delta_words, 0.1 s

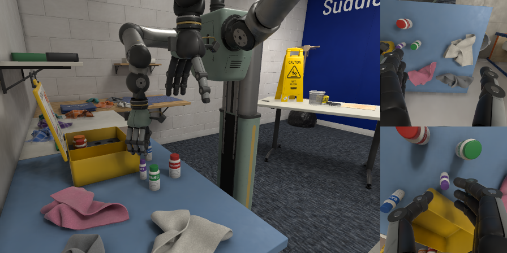R -170 290 721, 1 100 -1, -24 0 -97, 35, tips 0 -27 145, 23 25 146, 0 26 146, -23 26 146. L -3 70 554, 1 100 0, 51 -1 -86, 126, tips 0 76 145, 23 -74 147, 0 -74 147, -23 -74 147. Base. Camera 412, 0 28 96, 100 -1 0

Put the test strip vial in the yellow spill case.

R down 6 tipaway 0 close 2t500502500i500499500m500499500r500500500 B500500500
